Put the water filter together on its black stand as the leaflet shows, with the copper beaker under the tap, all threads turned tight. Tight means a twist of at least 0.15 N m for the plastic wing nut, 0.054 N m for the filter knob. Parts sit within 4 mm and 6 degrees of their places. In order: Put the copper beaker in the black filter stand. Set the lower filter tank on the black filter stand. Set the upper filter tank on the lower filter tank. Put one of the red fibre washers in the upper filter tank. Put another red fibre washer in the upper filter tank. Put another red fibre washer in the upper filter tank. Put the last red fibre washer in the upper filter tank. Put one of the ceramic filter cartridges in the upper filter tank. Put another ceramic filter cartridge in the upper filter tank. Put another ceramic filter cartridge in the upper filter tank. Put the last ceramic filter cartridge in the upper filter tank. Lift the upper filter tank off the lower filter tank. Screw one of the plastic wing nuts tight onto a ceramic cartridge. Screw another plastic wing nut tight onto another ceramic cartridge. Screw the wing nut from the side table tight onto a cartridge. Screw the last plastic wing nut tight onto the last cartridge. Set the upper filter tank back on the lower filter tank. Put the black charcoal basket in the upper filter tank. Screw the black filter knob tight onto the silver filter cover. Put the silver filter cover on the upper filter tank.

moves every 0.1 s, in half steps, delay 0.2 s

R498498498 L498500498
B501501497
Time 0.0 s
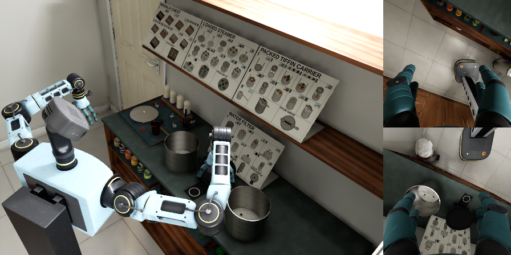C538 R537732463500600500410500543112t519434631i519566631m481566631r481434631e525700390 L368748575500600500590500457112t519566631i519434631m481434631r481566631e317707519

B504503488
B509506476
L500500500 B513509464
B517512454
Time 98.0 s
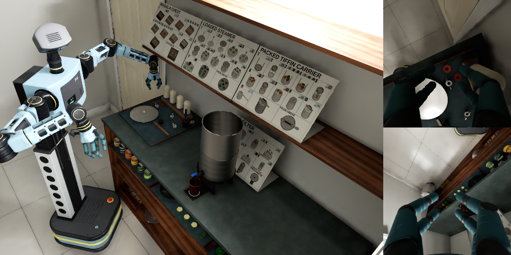C538 R407740502529596495519500598030t518477631i519523631m481523631r481476631e327705465 L443793739496599515597500526042t518530631i519471631m481470631r481529631e375710716

L500580498
L498590498
L498590498
L498584498
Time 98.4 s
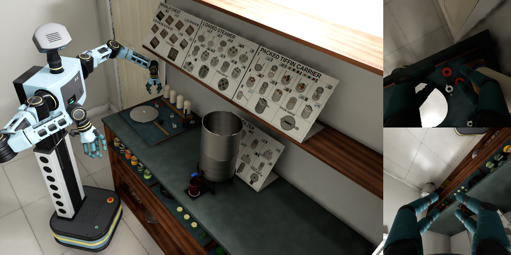C538 R407740502529596495519500598030t518477631i519523631m481523631r481476631e327705465 L443804738496599515597500526042t518530631i519471631m481470631r481529631e380712714

L498568498
L498550500
L498532498
L498518498
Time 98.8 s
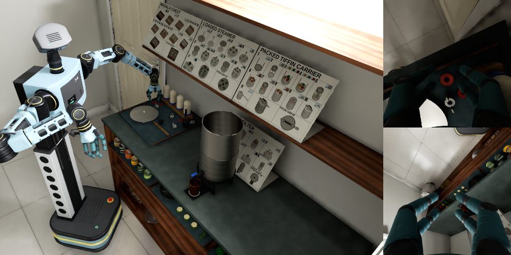C538 R407740502529596495519500598030t518477631i519523631m481523631r481476631e327705466 L443818738496599515597500526042t518530631i519471631m481470631r481529631e387717710

L498508498
hold
L498500500
hold
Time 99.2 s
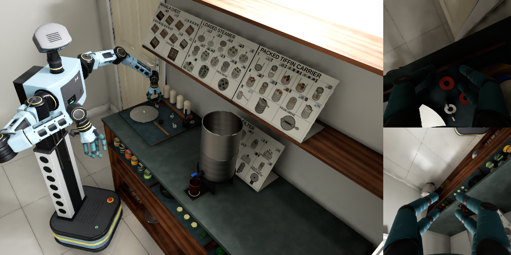C538 R407740502529596495519500598030t518477631i519523631m481523631r481476631e327705466 L443822738496599515597500526042t518530631i519471631m481470631r481529631e389720708

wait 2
Lt500495500i500506500m500506500r500494500
hold
Lt500495500
Lt500494500i500506500m500506500r500494500
Lt500494500i500506500m500506500r500494500
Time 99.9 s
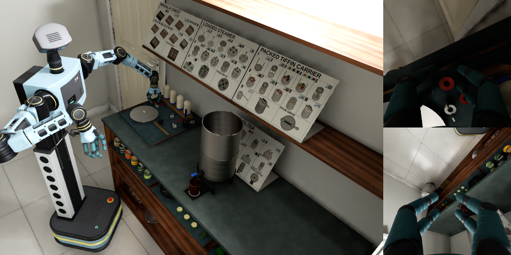C538 R407740502529596495519500598030t518477631i519523631m481523631r481476631e327705465 L443822738496599515597500526034t518526631i519475631m481475631r481525631e389720708

Lt500494500i500506500m500506500r500494500
Lt500494500i500506500m500506500r500494500
Lt500494500i500506500m500506500r500494500
Lt500494500i500506500m500501500r500499500
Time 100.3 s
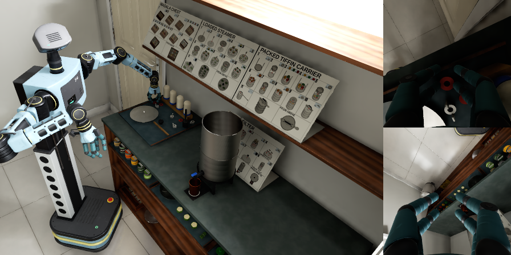C538 R407740502529596495519500598030t518477631i519523631m481523631r481476631e327705465 L443822738496599515597500526021t518519631i519481631m481480631r481519631e389720708

Lt500494500i500506500
Lt500494500i500506500
Lt500494500i500506500
Lt500494500i500506500
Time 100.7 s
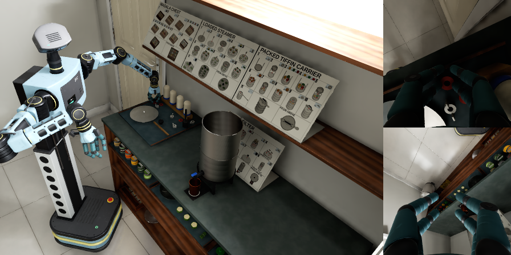C538 R407740502529596495519500598030t518477631i519523631m481523631r481476631e327705465 L443822738496599515597500526007t518512631i519488631m481483632r481517631e389720708

Lt500498499i500502499m500503499r500497499
Lt500496498i500507497m500509498r500491498
Lt500493497i500511495m500513496r500487496
hold
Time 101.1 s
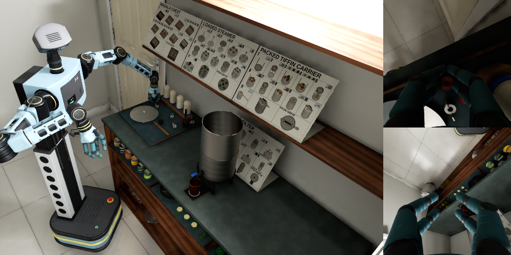C538 R407740502529596495519500598030t518477631i519523631m481523631r481476631e327705466 L443822738496599515597500526000t518507631i519492631m481483631r481516631e389720708

Lt500497499i500505498m500505499r500495499
hold
hold
L498500500t500498499i500504498
Lr500495498
hold
Lm500505498
Li500504498
hold
Lt500498499
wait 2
L498496500
L498492500
L498480500
L498466498
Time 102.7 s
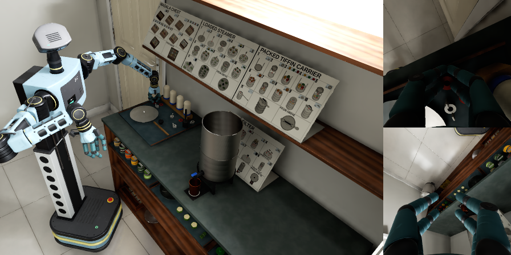C538 R407740502529596495519500598030t518477631i519523631m481523631r481476631e327705466 L443822738496599515597500526000t518506631i519493631m481486631r481514631e389720708

L498450498i500503498
L496440500
L498428500
L498420500t500499499
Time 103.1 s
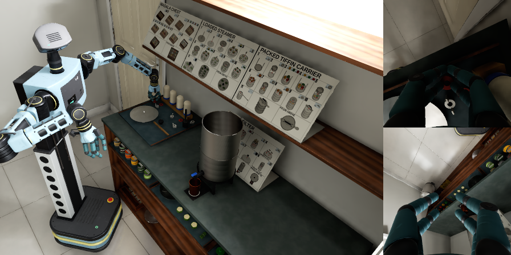C538 R407740502529596495519500598030t518477631i519523631m481523631r481476631e327705466 L443817738496599515597500526000t518506631i519493631m481486631r481514631e387717710

L498414498
L494414496
L487418482500494500500t500498499
L475428463498490500500
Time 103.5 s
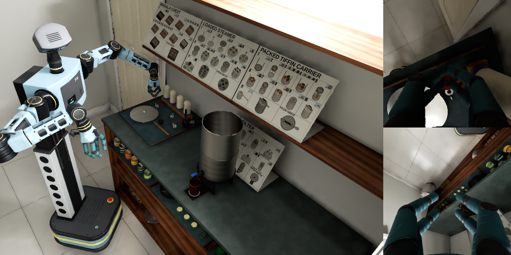C538 R407740502529596495519500598030t518477631i519523631m481523631r481476631e327705466 L443805738496599515597500525000t518506630i519493630m481486631r481514631e380713714

L460440437498482500500
Re504500500 L446452416498478502500e436496514
L435458398496472500500
L431460388496470500500
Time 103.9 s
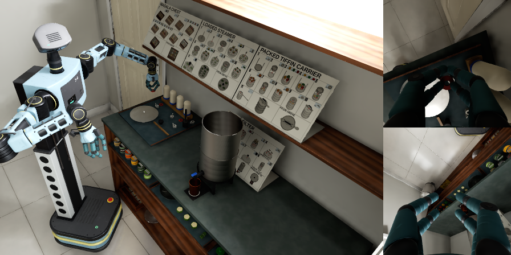C538 R407740502529596495519500598030t518477631i519523631m481523631r481476631e327705465 L440792733496599515595499530000t518506630i519493630m481486631r481514631e371709717

L439450386496466500500
L455436393496466502500i500504499
L483418407496466502500
L506400422494466500500
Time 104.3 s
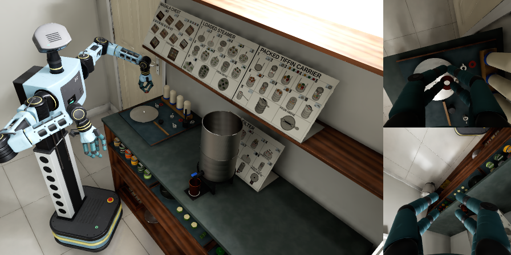C538 R407740502529596495519500598030t518477631i519523631m481523631r481476631e328705465 L430785716495599513589498546000t518506630i519493630m481486631r481514631e360709719

L526390437494468500500
L536382443496468500500
L542378445496468500500
L544374445496466500500
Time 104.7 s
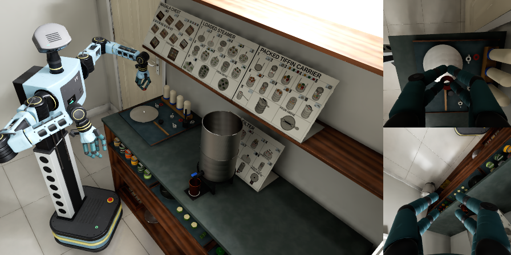C538 R407740502529596495519500598030t518477631i519523631m481523631r481476631e328705465 L429769702493599510578499562000t518506630i519493631m481486631r481514631e360709719

L542370443496466500500
L538374439498466500500
L528386437498470498500
L516400436498472498500e559470476
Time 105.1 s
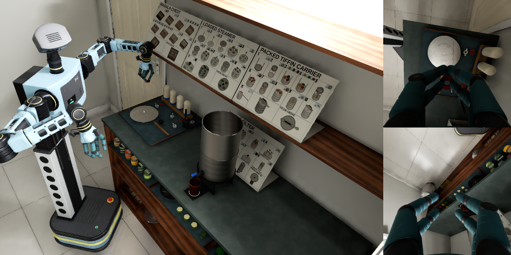C538 R407740502529596495519500598030t518477631i519523631m481523631r481476631e328705465 L437748693492599507565500576000t518506630i519493631m481486631r481514631e371707717

L506410432498474500500e547460477
L494410424498474500500e539436475
L486410418498472498500e533428473
L482410415498472498500e525428473
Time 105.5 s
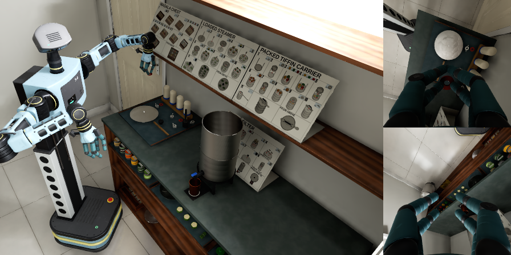C538 R407740502529596495519500598030t518477631i519523631m481523631r481476631e327705465 L441730682492600505551500586000t518506630i519493631m481486631r481514631e381702713

L480420421498474498500e523434471
L484438438498480500500e519448475
L489458458498486500500e513462480
L495478478i500503498e508480488
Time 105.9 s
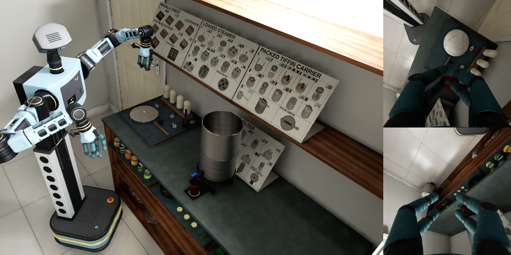C538 R407740502529596495519500598030t518477631i519523631m481523631r481476631e327705466 L439716668493600503537500593000t518506630i519493631m481486631r481514631e386690709

hold
L496498498
hold
Li500503499
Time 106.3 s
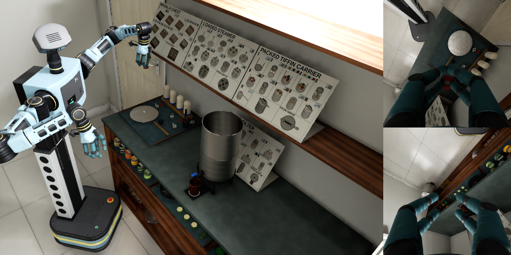C538 R407740502529596495519500598030t518477631i519523631m481523631r481476631e327705465 L438710663493600502531500595000t518506630i519493630m481486631r481514631e387686707

hold
hold
L498500502
hold
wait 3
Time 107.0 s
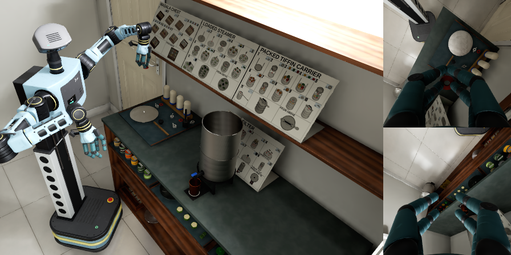C538 R407740502529596495519500598030t518477631i519523631m481523631r481476631e327705466 L437711663493600502531500595000t518506630i519493630m481486631r481514631e387686707

B503496498
B511488495
B521477490
B531467486
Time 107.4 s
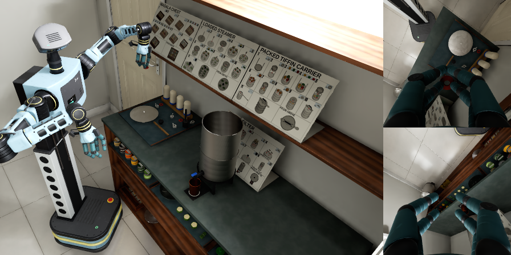C538 R406739501529596494519500598030t518477631i519523631m481523631r481476631e327705465 L438711662493600502532501595000t518506630i519493630m481486631r481514631e388686706

B538460482
B542455480
Li500504498 B543453479
B541454481
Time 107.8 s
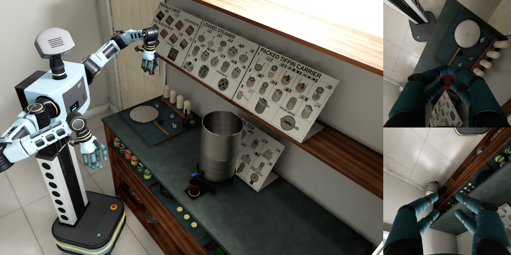C538 R413740481528596493523500597030t518477631i519523631m481523631r481476631e331705451 L451711640493600502536500593000t518506630i519493630m481486631r481514631e401686689

B537460483
L490498508i500504499 B530467485
B521477489
B511487494
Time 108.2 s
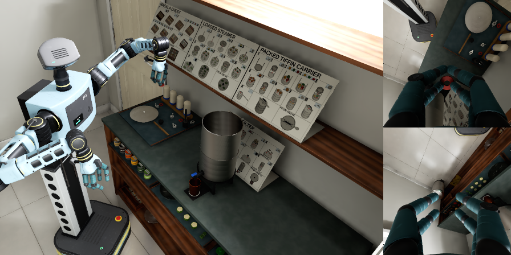C538 R419740455528596492528500596030t518477631i519523631m481523631r481476631e336705430 L466710612493600503541500591000t518506630i519493630m481486631r481514631e419686664

B507496497
B511497496
B522494493
B534489489
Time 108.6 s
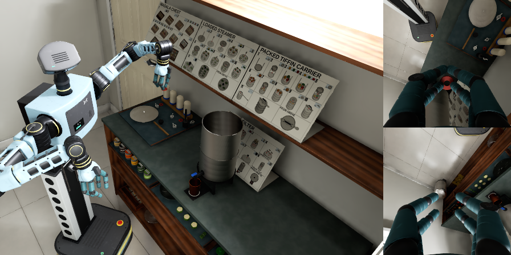C538 R420740448528596491530500595030t518477631i519523631m481523631r481476631e337705422 L470710604493600503542500591000t518506630i519493630m481486631r481514631e425686655

B544486486
B551483483
B554482482
B555482481
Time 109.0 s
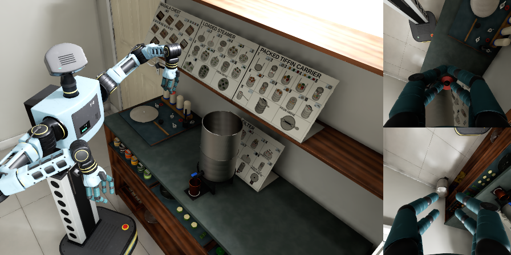C538 R430740438528596490533500594030t518477631i519523631m481523631r481476631e345705415 L484711592493600503545500589000t518506630i519493630m481486631r481514631e439686645

B552483482
B547484484
B539487487
B530490490
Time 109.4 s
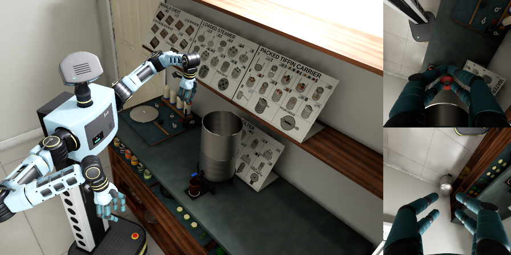C538 R443740419527596489538500592030t518477631i519523631m481523631r481476631e356705402 L506711571493600504550500587000t518506630i519493631m481486631r481514631e463686626

B519494493
Li500503498
hold
hold
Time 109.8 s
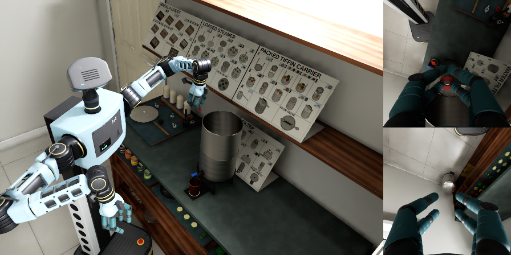C538 R449740409526596489541500591030t518477631i519523631m481523631r481476631e362705393 L516711559493600504552500585000t518506630i519493630m481486631r481514631e476686615

hold
hold
hold
hold
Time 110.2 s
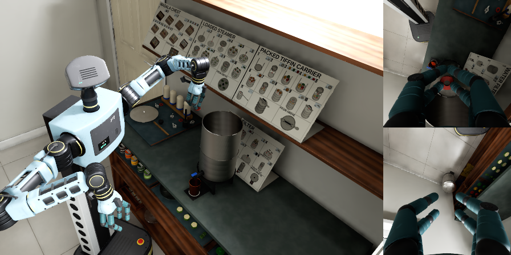C538 R448739411527596488540500591030t518477631i519523631m481523631r481476631e363705393 L514710561494600503552500585000t518506630i519493630m481486631r481514631e476686615

hold
hold
hold
hold
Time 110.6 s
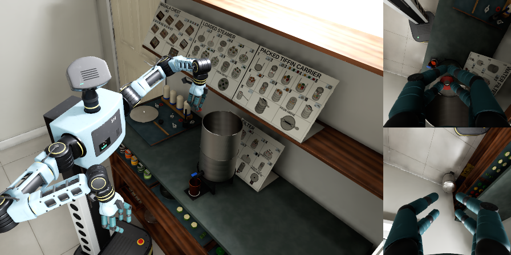C538 R449740410527596488540500591030t518477631i519523631m481523631r481476631e363705393 L515711560493600504552500585000t518506630i519493630m481486631r481514631e476686615

hold
hold
hold
L508500496500496500500
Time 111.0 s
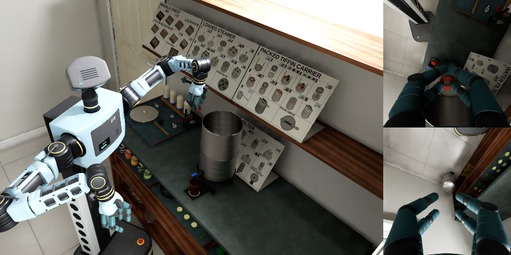C538 R449740410527596488540500591030t518477631i519523631m481523631r481476631e363705393 L515711560493600504552500585000t518506630i519493630m481486631r481514631e476686614

L522500491500492498500
L549504481500486498500
L573506472498480498500
L595508461498474498500
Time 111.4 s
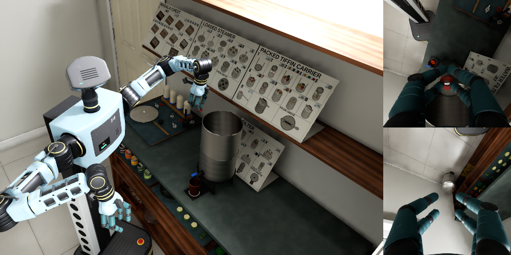C538 R448740411527596488541500591030t518477631i519523631m481523631r481476631e363705393 L517711559493600504550500587000t518506630i519493630m481486631r481514631e477685613

L611508455498468496500
L621508449500466496500
L625512450500464494500
L617524451500466494500
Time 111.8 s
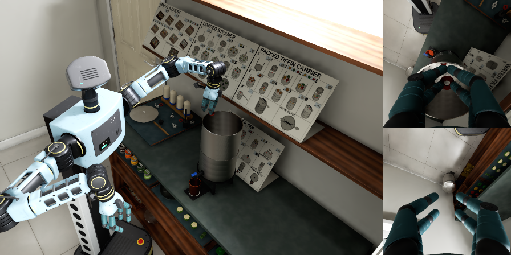C538 R449740410527596488541500591030t518477631i519523631m481523631r481476631e363705393 L534712553493600502536501593000t518506630i519493630m481486631r481514631e483681604

L601538459500470494500
L573560470500480494500e528516431
L546578483498488494500
L522596493498494496500
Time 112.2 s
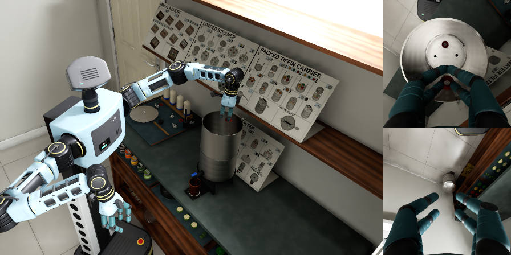C538 R448740410527596488541500591030t518477631i519523631m481523631r481476631e363705393 L553716545494600501518500598000t518506630i519493630m481486631r481514631e492680585

L508608500
L500620502500498498500
L498624502
L498616502
